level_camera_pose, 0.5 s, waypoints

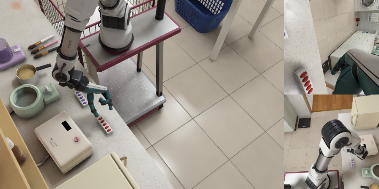R -96 1031 577, 35 62 -70, 74 27 61, 38, tips 15 10 125, 15 83 125, 6 44 75, -10 40 67. Camera 1121, 5 84 54, 100 -6 0
R476758394535562430574527561038t500500500i500500500m500500500r500500500

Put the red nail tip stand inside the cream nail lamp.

R468764399546563438580501560037m500500499
